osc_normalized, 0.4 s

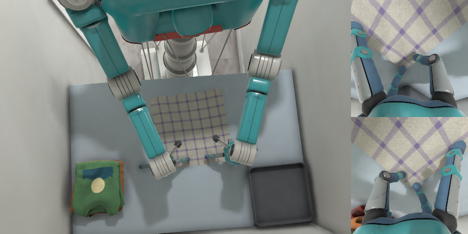R 508 -146 816, -1 -1 -100, 100 0 -1, 26, tips 0 -19 123, 92 0 112, 0 20 123, -92 0 112. L 511 113 818, 0 1 -100, -100 1 0, 26, tips 0 20 123, 96 0 109, 0 -19 123, -96 0 108. Base. Camera 482 -100 1932, -13 2 -99, 16 99 0

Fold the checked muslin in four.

[0.000, 0.002, -0.031, 0.000, 0.000, 0.000, 0.60, 0.000, 0.000, 0.000, 0.000, 0.000, 0.000, 0.000, 0.000, 0.000, 0.000, 0.000, 0.000, 0.002, 0.002, -0.038, 0.000, 0.000, 0.000, 0.59, 0.000, 0.000, 0.000, 0.000, 0.000, 0.000, 0.000, 0.000, 0.000, 0.000, 0.000, 0.000, 0.000, 0.000, 0.000]
